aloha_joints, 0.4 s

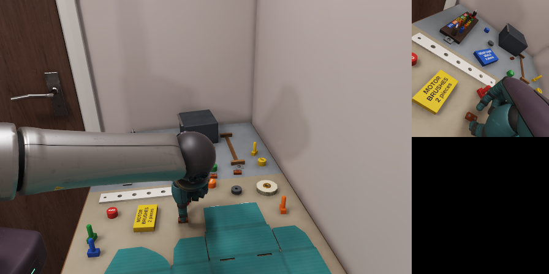R joints 28 43 66 93 -2 58 -73, 452 230 32, -6 0 -100, -22 98 1, 10, tips 15 29 125, 15 65 125, 7 44 74, -10 40 66, -21 39 59. Torso joints 530. Base. Camera 605 -289 483, -16 88 -45, 99 17 -3
[0.496, 0.756, 1.148, 1.625, -0.033, 1.012, -1.282, 0.10, 0.015, 0.029, 0.125, 0.015, 0.065, 0.125, 0.007, 0.044, 0.074, -0.010, 0.040, 0.066, -0.021, 0.039, 0.059, 0.530, 0.000, 0.000, 0.000]

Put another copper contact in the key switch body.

[0.486, 0.782, 1.128, 1.647, -0.048, 0.971, -1.296, 0.11, 0.015, 0.029, 0.125, 0.015, 0.064, 0.125, 0.007, 0.044, 0.073, -0.010, 0.041, 0.065, -0.021, 0.039, 0.059, 0.530, 0.000, 0.000, 0.000]
